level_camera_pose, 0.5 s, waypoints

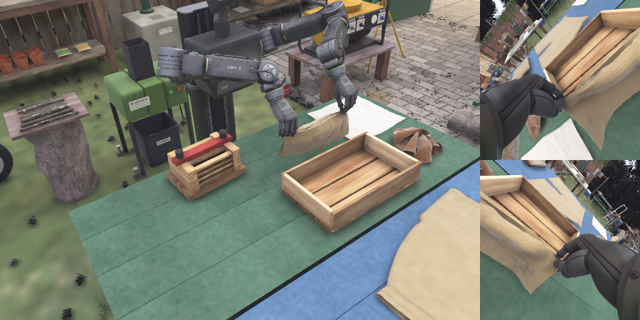R 112 702 1067, 0 100 1, 54 1 -84, 0, tips 16 44 100, 20 54 107, 3 42 103, -10 41 102, -23 43 92. L 313 702 1195, -1 100 1, -54 -1 84, 0, tips 17 -44 100, 18 -53 106, 4 -40 102, -10 -42 102, -24 -43 92. Base. Camera 858, -4 60 80, 100 6 0
R528675517500600501554501416000t500500500i500500500m500500500r500500500l500500500 L578675549499600501446499584000t500500500i500500500m500500500r500500500l500500500 B500500500

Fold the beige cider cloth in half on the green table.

R528676517t506536465i495463480m501489493l500501500 L578676549t505465465i498535481m500508494
